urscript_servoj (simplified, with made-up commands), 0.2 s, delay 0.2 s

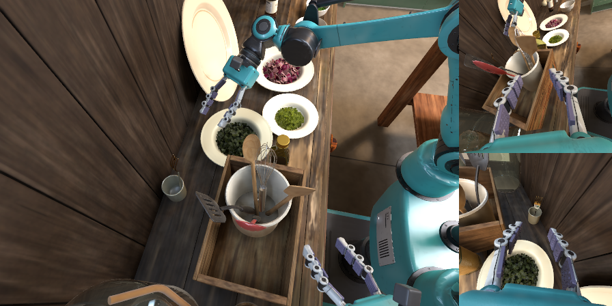R joints 16 31 117 56 79 -83, 686 -155 227, 41 73 -55, 87 -50 0, 58. L joints 36 -17 114 60 95 -104, 379 161 284, 43 -75 -50, -90 -41 -16, 60. Torso joints 84. Camera 523 270 832, 14 -46 -88, -98 -21 -4
right: servoj([0.2877, 0.5331, 2.0351, 0.9805, 1.3773, -1.4416])
right: rq_move(127)
left: servoj([0.6355, -0.2988, 1.9981, 1.0429, 1.6656, -1.8135])
left: rq_move(123)
set_torso([0.084])

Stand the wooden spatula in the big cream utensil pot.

right: servoj([0.2871, 0.5329, 2.0347, 0.9793, 1.3763, -1.4410])
left: servoj([0.6924, -0.3055, 1.9703, 1.0394, 1.7193, -1.8424])
